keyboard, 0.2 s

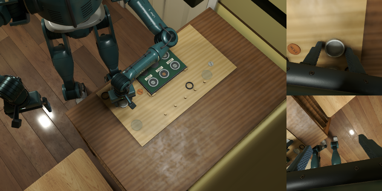R -390 1046 379, 0 100 0, -96 0 -27, 110. L -79 1316 531, 1 100 0, -93 1 -36, 55. Base. Camera 2141, 1 92 40, 100 -1 0

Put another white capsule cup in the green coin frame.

L> x15
